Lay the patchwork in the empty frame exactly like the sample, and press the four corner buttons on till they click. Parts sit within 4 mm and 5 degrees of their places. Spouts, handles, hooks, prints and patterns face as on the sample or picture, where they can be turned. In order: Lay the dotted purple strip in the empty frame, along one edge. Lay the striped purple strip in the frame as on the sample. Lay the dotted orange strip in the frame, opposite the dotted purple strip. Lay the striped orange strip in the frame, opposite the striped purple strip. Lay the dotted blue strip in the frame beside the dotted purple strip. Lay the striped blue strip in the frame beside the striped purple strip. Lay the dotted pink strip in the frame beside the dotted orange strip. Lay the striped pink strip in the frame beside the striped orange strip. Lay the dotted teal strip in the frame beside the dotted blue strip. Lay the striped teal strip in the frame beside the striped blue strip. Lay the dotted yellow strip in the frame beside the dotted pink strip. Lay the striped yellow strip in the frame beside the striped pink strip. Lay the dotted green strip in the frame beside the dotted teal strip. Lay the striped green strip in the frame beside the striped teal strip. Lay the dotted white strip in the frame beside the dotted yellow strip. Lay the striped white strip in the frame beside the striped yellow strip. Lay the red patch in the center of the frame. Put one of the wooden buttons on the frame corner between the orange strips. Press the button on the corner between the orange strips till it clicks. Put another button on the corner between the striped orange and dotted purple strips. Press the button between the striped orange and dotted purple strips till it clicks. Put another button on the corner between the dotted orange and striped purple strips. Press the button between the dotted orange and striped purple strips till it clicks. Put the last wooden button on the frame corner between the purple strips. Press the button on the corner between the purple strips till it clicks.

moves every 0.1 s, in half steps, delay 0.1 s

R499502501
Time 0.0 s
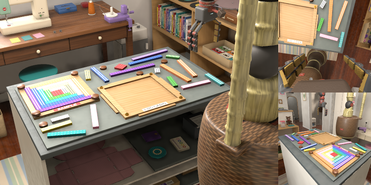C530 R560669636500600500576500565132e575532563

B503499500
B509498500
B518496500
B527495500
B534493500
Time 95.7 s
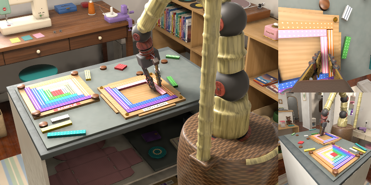C530 R508721647521597511585476546024e537576588

hold
R499504501500500500511
hold
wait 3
R500502503
R500498503
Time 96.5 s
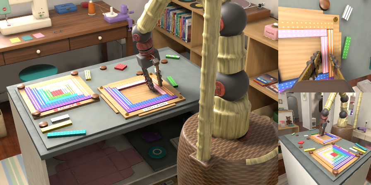C530 R508721647521597511585476546035e537576588

R497482500
R490462493499498501500
R474454478499490501500
R458462462497482503500
R440480447496474504500
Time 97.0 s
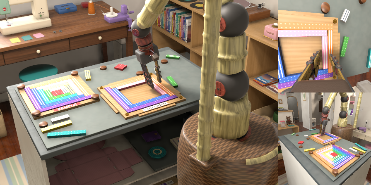C530 R506714645520597512584477549035e539572583

R428496434496470504500
R417504425496470504500e478490468
R412504421494470506500
R412504421494470506500
R412506421493468504500
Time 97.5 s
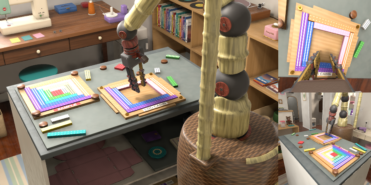C530 R487711627514598513570481569035e535569575

R412504421493468504500
R412504421491468505500
R411504419491470505500
R411504419491470505500
R411504422493468504500
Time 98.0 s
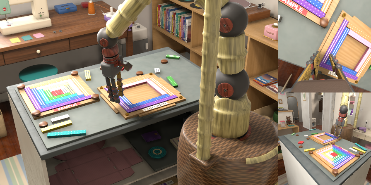C530 R465711606507599511549487586035e527571568

R412504421493468504500
R411504422493470504500
R412504421490470504500
R412504421491468503500
R412502421491468503500
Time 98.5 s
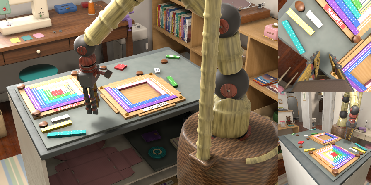C530 R442711585503600507523492597035e516575562

R417508425491470503500
R425514433491470503500
R439522448493472501500
R454530461493478501500
R472532477496486501500
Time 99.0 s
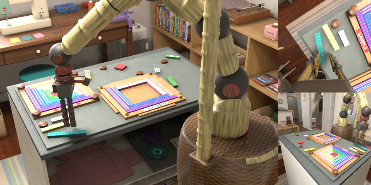C530 R422713566501600502496498600035e504582556

R486528491
R496516499499498501500
hold
hold
hold
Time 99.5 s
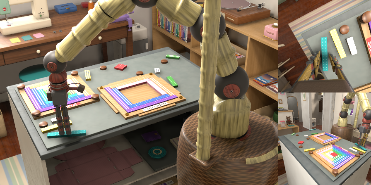C530 R418718562500600500489500599035e499585555

hold
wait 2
R501512504
R501522504
R503526503
R500518503
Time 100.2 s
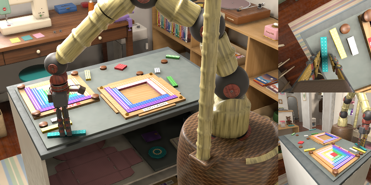C530 R418721562501600500490500599035e498586555

R500510503
R500506503
hold
hold
R500502503500500500484
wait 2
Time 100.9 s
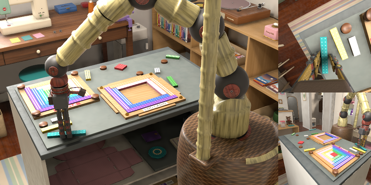C530 R418722562500600500490500599035e498587555

hold
hold
hold
hold
hold
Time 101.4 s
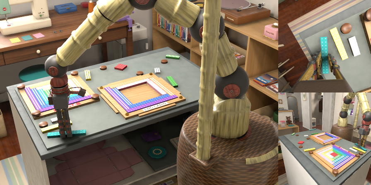C530 R418722562500600500490500599024e498587555

R500498503497500500493
R504480504497500500504
R510460510499498501500
R524452522499496501500
R539458535497494500500
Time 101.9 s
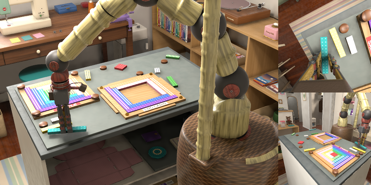C530 R420717563500600499489501599024e500585556

R557470548496490499500
R571482559494488500500
R578494567494488500500
R581500569494490500500
R584502570496490499500
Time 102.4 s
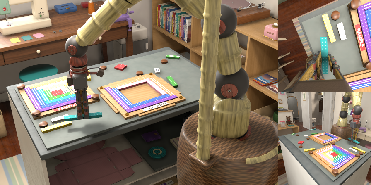C530 R436711577499600494480505598024e513576561

R585502571496488499500
R583502572496488499500
R582504571496488499500
R584502570496490499500
R584502570496490499500
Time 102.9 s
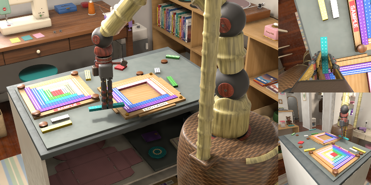C530 R458711594499599489470510595024e525572569

R582502571494488497500
R583504572494488497500
R585504571494488497500
R584504570496488499500
R578502567497488497500
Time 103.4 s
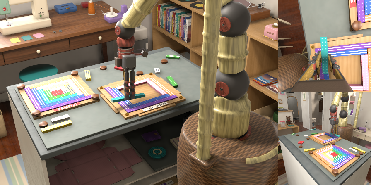C530 R480711612501599483460516590024e535570576

R572504561497490497500
R557512551497490497500
R543522539496492496500
R525526523496494496500
R512526513496496496500
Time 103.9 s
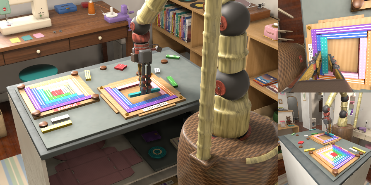C530 R496713624504598480453520586024e540571583

R503516506
R499508504499500499500
hold
hold
hold
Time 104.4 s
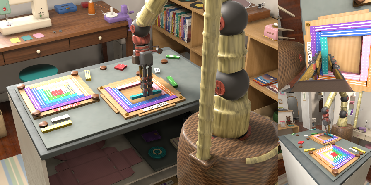C530 R496715625505597478453522585024e538573586

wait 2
R500510503496500499500
R499514504492500497500
R503518506493500496500
R506516506
R504516504501500496500
R499518501504500493500
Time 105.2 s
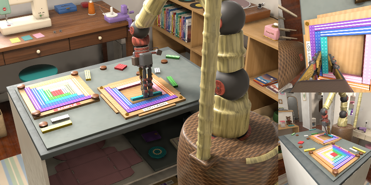C530 R497718626508596474453526584024e536575590

R499518499504500493500
R500514494503500494500
hold
hold
hold
